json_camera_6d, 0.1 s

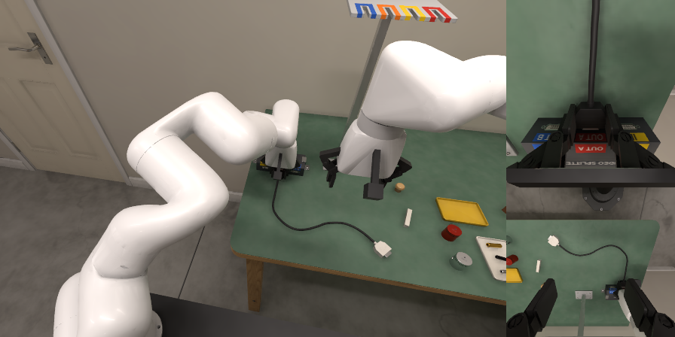R 218 30 550, 0 69 72, -98 -13 13, 89. L 94 10 918, 1 66 75, -98 -14 13, 39. Camera 1507, 0 -69 -72
{"right": {"position": [0.218, 0.030, 0.550], "rotation": [-0.184, 0.712, -0.678, -0.983, -0.133, 0.127], "gripper": 0.089}, "left": {"position": [0.094, 0.010, 0.918], "rotation": [-0.187, 0.737, -0.649, -0.982, -0.136, 0.129], "gripper": 0.039}}

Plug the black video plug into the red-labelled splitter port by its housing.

{"right": {"position": [0.218, 0.030, 0.550], "rotation": [-0.184, 0.712, -0.678, -0.983, -0.133, 0.127], "gripper": 0.089}, "left": {"position": [0.095, 0.004, 0.921], "rotation": [-0.186, 0.743, -0.643, -0.983, -0.134, 0.129], "gripper": 0.000}}
